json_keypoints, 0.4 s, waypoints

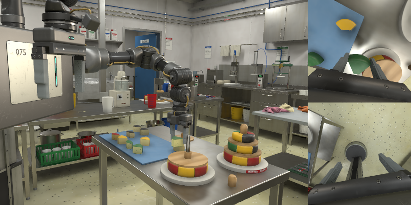R 347 -171 382, 0 0 -100, 0 -100 0, 110. L 483 457 102, 0 0 -100, 88 -47 0, 61. Base. Camera 680 -618 439, -28 95 -15, 96 29 2
{"right": {"points": [346.4, -171.5, 502.2, 346.6, -106.4, 382.2, 346.6, -236.4, 382.1]}, "left": {"points": [483.4, 457.3, 222.2, 519.0, 437.7, 102.2, 447.5, 476.2, 102.2]}, "base": [0.0, 0.0, 0.000]}

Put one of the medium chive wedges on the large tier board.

{"right": {"points": [346.6, -171.6, 502.3, 346.7, -106.4, 382.5, 346.7, -236.4, 382.2]}, "left": {"points": [570.1, 395.5, 232.5, 600.6, 370.8, 112.6, 539.8, 419.9, 112.5]}}
